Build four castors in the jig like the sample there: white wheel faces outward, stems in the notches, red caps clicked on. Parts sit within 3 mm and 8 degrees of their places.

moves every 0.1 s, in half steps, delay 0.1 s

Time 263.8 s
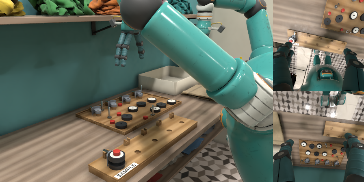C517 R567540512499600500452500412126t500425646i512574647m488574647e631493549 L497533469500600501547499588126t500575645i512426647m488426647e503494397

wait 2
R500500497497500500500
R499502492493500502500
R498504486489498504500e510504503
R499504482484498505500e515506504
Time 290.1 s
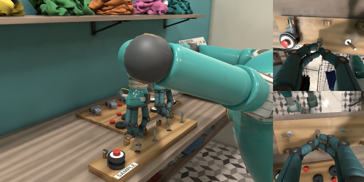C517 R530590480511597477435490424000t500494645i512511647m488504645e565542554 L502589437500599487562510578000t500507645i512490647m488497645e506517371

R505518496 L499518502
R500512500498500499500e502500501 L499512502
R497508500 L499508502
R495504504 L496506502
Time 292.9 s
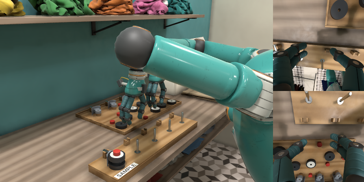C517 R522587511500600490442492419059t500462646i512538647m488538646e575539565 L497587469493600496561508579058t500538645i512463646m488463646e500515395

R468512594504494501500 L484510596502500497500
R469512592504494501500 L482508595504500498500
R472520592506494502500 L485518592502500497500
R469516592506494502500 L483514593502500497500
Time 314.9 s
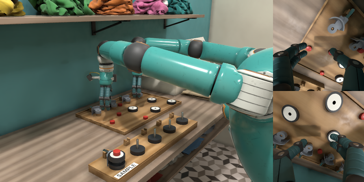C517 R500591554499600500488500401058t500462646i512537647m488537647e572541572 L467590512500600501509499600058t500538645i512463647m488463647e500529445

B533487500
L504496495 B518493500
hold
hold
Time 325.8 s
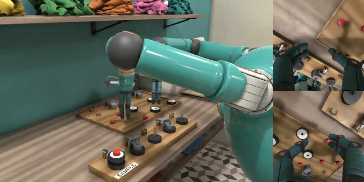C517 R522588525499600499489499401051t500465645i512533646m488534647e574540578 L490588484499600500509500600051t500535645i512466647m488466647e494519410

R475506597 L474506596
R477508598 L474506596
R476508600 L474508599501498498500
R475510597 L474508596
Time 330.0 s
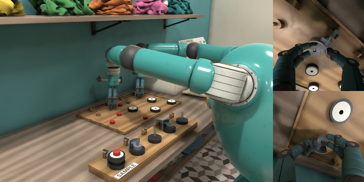C517 R506602587500600500488500401037t500473646i512526647m488527647e579547603 L474601545500600501508499600037t500527646i512473647m488474647e497535474

Rt500506497i500496498m500494497 Lt500493497i500506498m500504498
Rt500513495i500491497m500488496 Lt500484494i500512496m500510496
Rt500514495i500490497 Lt500479491i500516494m500515495
Rt500515496i500488497m500486497 Lt500480492
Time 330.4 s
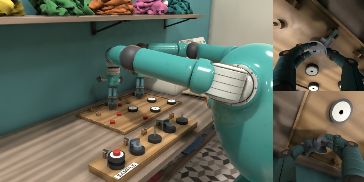C517 R506602587500600500488500401034t500474645i512525646m488527646e579547603 L473601545500600501508499600034t500526645i512474647m488475646e497535474

R500488500 L501488498t500479492i500518494m500517495
R501468498 L502470497
R510454477 L509454479
R521452443 L520452448
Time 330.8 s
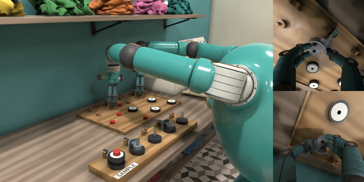C517 R507597587499600500488500401034t500474645i512525646m488526647e579546603 L474597544500600501508499600033t500525645i512475646m488475646e497534473

R528458418 L530458422
R531468410e495480496 L533468412t500481494i500516496m500515496
R533476409t500516495 L534476410t500479493i500517495m500517495
R535480409t500518493i500487496m500485495 L537480410
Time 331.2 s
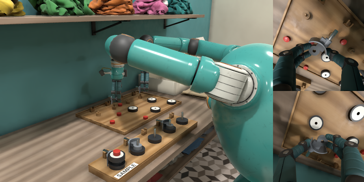C517 R513589569499600500488500401034t500474645i512525646m488526647e579542602 L480589527499600501508499600033t500525645i512475647m488475646e490525456

R534482407t500516494i500488496m500486496 L537482410e493470408
R534486407i500488497 L537486407
R535490406t500514496i500489497m500487497 L537488407
R533494404 L537494407
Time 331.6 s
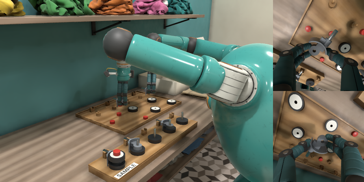C517 R520586548499600500488500401034t500475645i512525646m488526647e574540599 L488585507499600501508499600033t500525645i512475647m488475646e488518435

R532496406 L535496409
R535498406e458490463 L537498407t500482494i500515496m500515496
R535500406 L537498410t500480493i500517495m500516495
R535500406 L537500410t500479492m500517495
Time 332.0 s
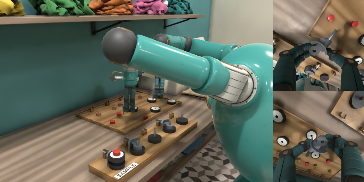C517 R526585530499600500488500401034t500474645i512525646m488526647e565539592 L495585489499600501508499600033t500525645i512475647m488475646e490517415

R532500416 L531502420
R523500437500498500500 L522500439t500485495i500513496m500513497
R514502463 L514500463m500512497e518496463
R505500484 L507500485
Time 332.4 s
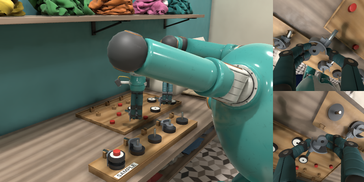C517 R533585511499600501489501401034t500474645i512525646m488526647e556537581 L502585471499600501508499600033t500525645i512475647m488475646e495518398

hold
hold
hold
B495501500
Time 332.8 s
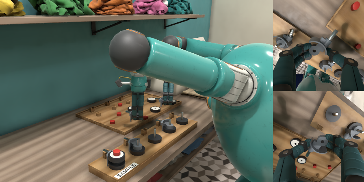C517 R533585510499600501489500401034t500474645i512525646m488526647e555537580 L502585470499600501508499600033t500525645i512475647m488475646e497517396

B483503500
B469505500
B460506500
B461506500
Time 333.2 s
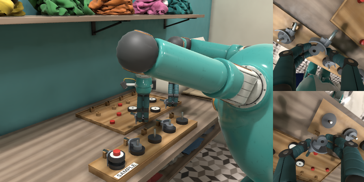C517 R540585505500600500489500401034t500474645i512525646m488526647e560537576 L509585465500600500508500600033t500525645i512475647m488475646e502517392

B474504500
hold
hold
hold
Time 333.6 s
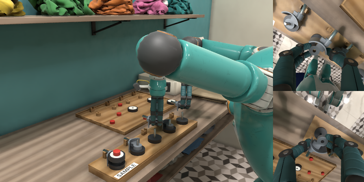C517 R549585498499600501489501401034t500474645i512525646m488526647e570537568 L518585458499600501508499600033t500525645i512475647m488475646e512517384

hold
hold
hold
hold
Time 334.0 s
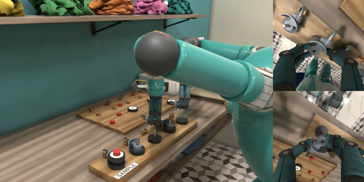C517 R548585499499600501489500401034t500474645i512525646m488526647e569537569 L517585459499600501508499600033t500525645i512475647m488475646e511517385

hold
hold
hold
hold
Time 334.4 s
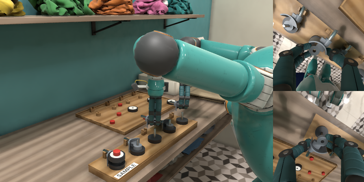C517 R548585499499600500489500401034t500474645i512525646m488526647e569537569 L517585459500600501508499600033t500525645i512475647m488475646e511517385

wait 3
R500502500 L500502500
R501516498500500503500 L500516500500502503500
R502528497 L503528500499504504500
R501524498500498503500 L503524500
R500514500 L500514500
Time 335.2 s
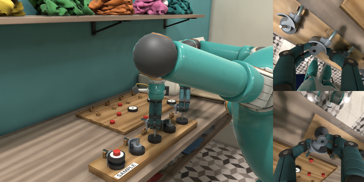C517 R548589499498600501489501401034t500474645i512525646m488526647e569539569 L517589459498600500510500600033t500525645i512475647m488475646e510518385

R500508500 L500508500
R500508500 L500506500
L500504500
hold
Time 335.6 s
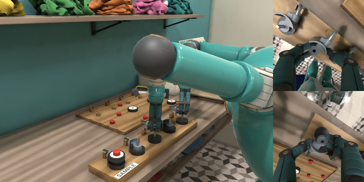C517 R548591499497600501490500401034t500474645i512525646m488526647e569541569 L517591459498600500510500600033t500525645i512475647m488475646e510519386

hold
R501506498 L500506500
R500514500 L500514500
R500524500 L500524500
R500528500 L500530500
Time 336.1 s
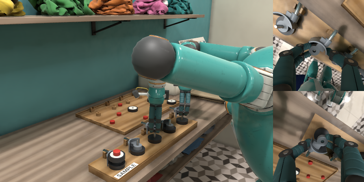C517 R548593499497600501490501401034t500474645i512525646m488526647e569542569 L517592459498600500510500600033t500525645i512475647m488475646e509519386

R500526500 L501526498
R500518500 L500516500
L500508500
hold
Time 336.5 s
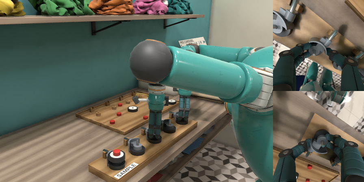C517 R548598499497600501490501401034t500474645i512525646m488526647e569545569 L517598459498600500510500600033t500525645i512475647m488475646e508522387

R500502500t500517494i500488496m500486495
Rt500515495i500490497m500487496
Rt500511496i500492498m500491497 Lt500489497i500510498m500510498
R500500500t500504499i500498500m500497500 Lt500496499i500503499m500503499
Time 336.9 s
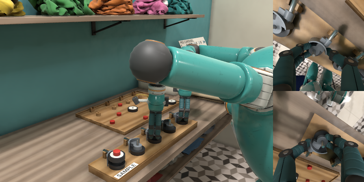C517 R548598499497600501490500401034t500474645i512524646m488525646e569545569 L517598459498600500510500600033t500525645i512475647m488475646e508522387

Rt500499500i500501500m500501500 Lt500501500i500499500m500499500
R500498500t500498500i500503500m500502500 L500498500t500502500i500498500m500498500
R500494500t500497500i500504500m500503500 L500494500t500503500i500497500m500497500
R500476500t500496500i500504500m500504500 L500482500t500503500i500496500m500496500
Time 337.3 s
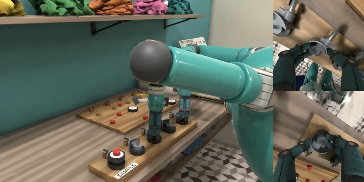C517 R548598499497600501490500401038t500472645i512526646m488527647e569545569 L517598459498600500510500600037t500527645i512473647m488473646e508522387

R499458507500504500500t500494500i500506500m500507500 L501470506t500511500i500489500m500489500
R503450535500514500500i500505500m500505500 L502458527500504500500t500509500i500491500m500491500
R507452563500526500500i500504500 L504454554500508500500t500507500e488474551
R509464580498532499500 L505468575498512499500e481476577
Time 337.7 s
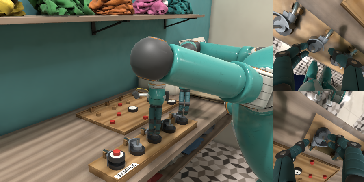C517 R548590502497600501485500401049t500466645i512532646m488533647e571541572 L517592461497600501511500599054t500536646i512465647m488465647e508519388

R510476586498536499500 L505486588498514499500e477486591
R508486587500536500500 L506498590500516500500e479498595
R508488587500536500500 L507500589500516500500e486498593
R510490589500536500500 L507504589500514500500e492502595
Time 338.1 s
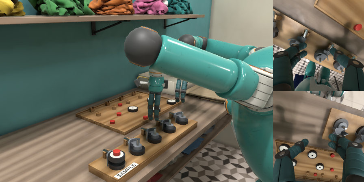C517 R551584520497600500460499408051t500465645i512533646m488534647e585537585 L518587479498600500521501598059t500538645i512462647m488463646e504516407

R511492590500536500500 L506504590500514500500e498504594
R510494589498536499500 L507506589500516500500e501508587
R508496587498538499500 L506506590501516498500e505514588
R508496587500536500500 L506508590501516498500e511514584
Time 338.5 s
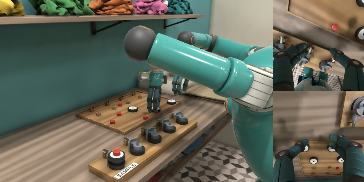C517 R553582537497600500439499421051t500465645i512533646m488534647e602536595 L520588497498600499531501595059t500538645i512462647m488463646e503517428

R510498589500536500500 L507508589500516500500
R510498589500536500500 L509508590502514501500
R510500589500536500500 L507510589502514501500
R509500590500536500500 L505512588500516500500
